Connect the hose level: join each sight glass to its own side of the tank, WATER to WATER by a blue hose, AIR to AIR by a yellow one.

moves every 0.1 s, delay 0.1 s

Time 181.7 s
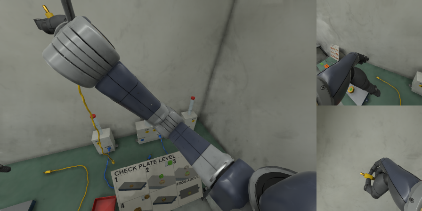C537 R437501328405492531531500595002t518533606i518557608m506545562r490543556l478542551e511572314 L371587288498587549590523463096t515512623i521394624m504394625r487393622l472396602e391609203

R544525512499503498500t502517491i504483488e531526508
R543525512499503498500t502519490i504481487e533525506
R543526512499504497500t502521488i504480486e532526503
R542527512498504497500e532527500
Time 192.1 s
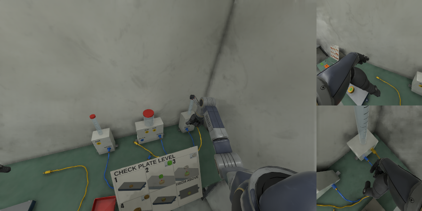C537 R553645380441580487563555554016t517525607i517569607m506544574r490540566l479539559e572616297 L371587288498587549590523463096t515512623i521394624m504394625r487393622l472396602e391609202

hold
hold
hold
Rt501497504i499504506m500500504r500500501
Rt501488513i500515515m499505523r500498512l501498506
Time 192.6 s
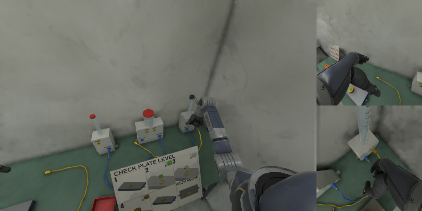C537 R553645380442580486563555555016t517525607i517569608m506544574r490540566l479539559e572616298 L371587288498587549590523463096t515512623i521394624m504394625r487393622l472396602e391609202

Rt500476517i501528516m498528544r498512541l501500526
Rt498469511i503529508m498551542r497542553l497523545
Rt499477503i505518501m499550524r497564538l490557538
Rt498489499m500534506r500546514l493558516
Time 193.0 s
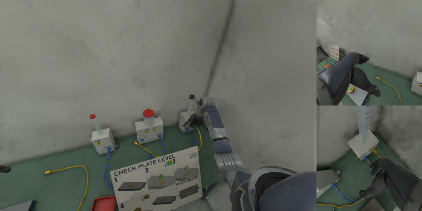C537 R553645380442580486563555555069t517501624i517599625m504571619r488553609l479541590e572616298 L371587288498587549590523463096t515512623i521394624m504394625r487393622l472396602e391609202

Rt499495499m500516501r501522500l497534498
Rm500507500r500511498l501513495
Rr500508498l500508496
R498499496500499500500t500510501i500494501m500494499r500496499l500495502
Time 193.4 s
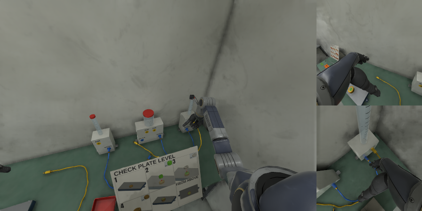C537 R553645380442580486563555555096t515488623i521605624m504606626r487604622l472600605e572616298 L371587288498587549590523463096t515512623i521394624m504394625r487393622l472396602e391609202

R494496491500497499500t500511501i500488501m500489499r500489500l500491504
R488492483500493499500t500514501i500487501m500489500r500489500e502504495
R479486473499488498500t500512500i500489500m500487500r500489500l501492502e502505493
R474482466499485497500t500513500i500489500m500488500r500489500l500486502
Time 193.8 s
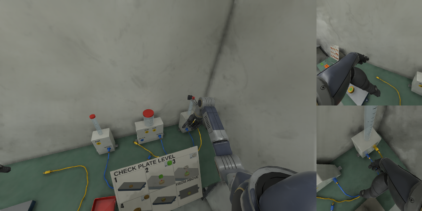C537 R549643374444581482559554560076t515502625i521592626m504594625r488594622l472592608e572617296 L371587288498587549590523463096t515512623i521394624m504394625r487393622l472396602e391609202

R472480464499483496500t500512500i500490500m500488500r500489500l500487501
R472480465499483496500t500511500i500489500m500488500r500488500l500495500
R472480466499483496500t500506500i500498500m500499500r500495500
R473480466499482497500t500499500i500498500m500499500l500499500e498499503
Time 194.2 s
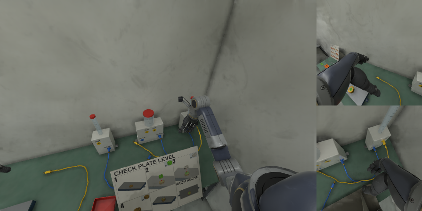C537 R537634359456584469546551572047t515517624i521578626m504578625r488579622l472580609e571620294 L371587288498587549590523463096t515512623i521394624m504394625r487393622l472396602e391609202

R473479467500482497500t500502500i500496500m500498500r500497500e512489507
R474479467500482496500t501517497i500488498m500493499r500497500l500498500e525478512
R475481466500482496500t500502500i500498500m500496500e526472515
R475482467500482497500i500502500e519471517
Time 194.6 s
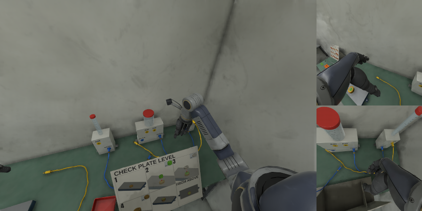C537 R525625344471587459528549583032t516526623i521571625m504575625r488576622l472578609e576615296 L371587288498587549590523463096t515512623i521394624m504394625r487393622l472396602e391609202

R474482467500483497500e511472519
R474482467501483497500e504472521
R474483468501483497500e501468522
R475485468501483497500e499464523
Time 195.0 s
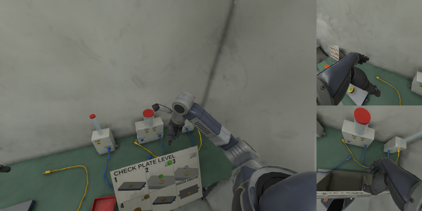C537 R514618329488588455507546589041t515519624i521575625m504575625r488576622l472578609e581603304 L371587288498587549590523463096t515512623i521394624m504394625r487393622l472396602e390609203

R476487468502482497500e495463522
R476491469502482497500e491464521
R478498472502483498500e489467517
R482505477501486498500e491472513
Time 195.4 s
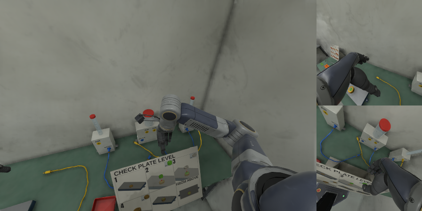C537 R504614315505590457485543589041t515519624i521575625m504575625r488576622l472578609e579587314 L371587288498587549590523463096t515512623i521394624m504394625r487393622l472396602e391609203

R490510485501490499500e496479507
R496510493501494500500e501486503
R500505498
R501501499
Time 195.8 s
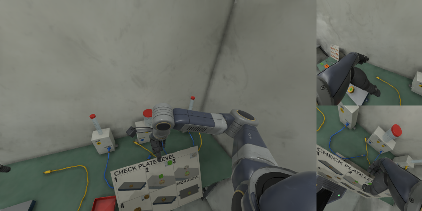C537 R500617310512591460474542587041t515519624i521575625m504575625r488576622l472578609e577577318 L371587288498587549590523463096t515512623i521394624m504394625r487393622l472396602e391609203

hold
hold
R500504501500499500500
R500509503
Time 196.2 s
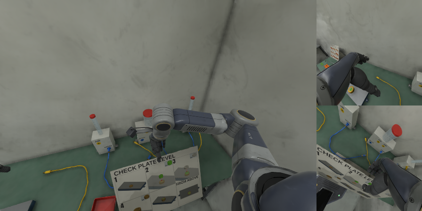C537 R500618310512591460474542587041t515519624i521575625m504575625r488576622l472578609e577577318 L371587288498587549590523463096t515512623i521394624m504394625r487393622l472396602e390609203

R500514503
R501518502
R502519498
R503517494
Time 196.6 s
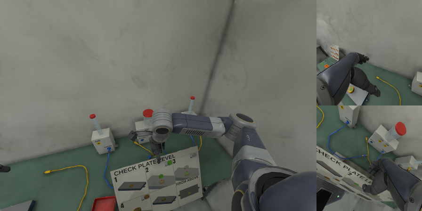C537 R500624312513591459473543586041t515519624i521575625m504575625r488576622l472578609e578580317 L371587288498587549590523463096t515512623i521394624m504394625r487393622l472396602e391609203

R502512493
R502508495
hold
hold
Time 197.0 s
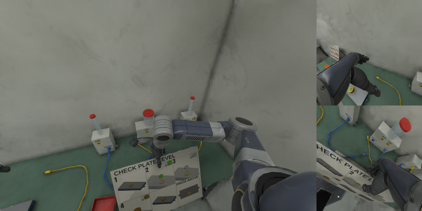C537 R500630310512591459474542587041t515519624i521575625m504575625r488576622l472578609e579584315 L371587288498587549590523463096t515512623i521394624m504394625r487393622l472396602e390609203

Rt500504500i500496500m500496500r500495500l500496500
R501500499t500505500i500495500m500495500l500495500
Rt500505500i500495500m500495500r500494500l500495500
Rt500505500i500495500m500495500r500494500l500495500
